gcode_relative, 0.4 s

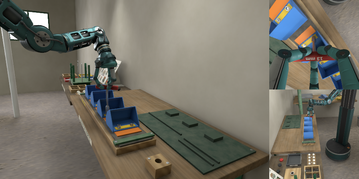R 544 -227 1042, 0 0 -100, 37 93 0, 21, tips 0 -16 151, 15 9 151, -20 12 153. Base. Camera -144 -627 1242, 90 34 -26, 36 -93 4

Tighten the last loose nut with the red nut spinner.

G91 G1 X2.5 Y1.7 Z-0.7 A0.0 B-0.3 C-8.2 S5.1
M100 (thumb) -1.0 -1.2 0.5
M100 (index) -1.4 1.2 -0.3
M100 (middle) 0.1 -0.5 -1.4
